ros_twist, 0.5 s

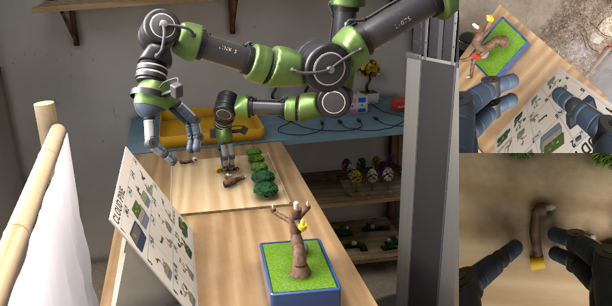R 349 -528 35, 0 3 -100, 17 99 3, 27, tips 0 -23 146, 12 21 147, -12 21 146. L 733 139 367, -28 27 -92, 94 29 -20, 35, tips 0 27 145, 12 -26 147, -12 -26 146. Base. Camera 1070 1118 734, -38 -86 -34, -90 43 -6

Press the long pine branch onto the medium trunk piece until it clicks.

right_twist: {linear: {x: -0.001, y: 0.002, z: -0.012}, angular: {x: 0.00, y: 0.00, z: 0.00}}
right_gripper: {position: 0.007}
right_thumb: {thumb_x: 0.000, thumb_y: 0.014, thumb_z: 0.000}
right_index: {index_x: 0.000, index_y: -0.011, index_z: 0.000}
right_middle: {middle_x: 0.000, middle_y: -0.008, middle_z: 0.000}
left_twist: {linear: {x: 0.000, y: 0.000, z: 0.000}, angular: {x: 0.00, y: 0.00, z: 0.00}}
left_gripper: {position: 0.035}
left_thumb: {thumb_x: 0.000, thumb_y: 0.000, thumb_z: 0.000}
left_index: {index_x: 0.000, index_y: 0.000, index_z: 0.000}
left_middle: {middle_x: 0.000, middle_y: 0.000, middle_z: 0.000}
cmd_vel: {linear: {x: 0.000, y: 0.000}, angular: {z: 0.000}}
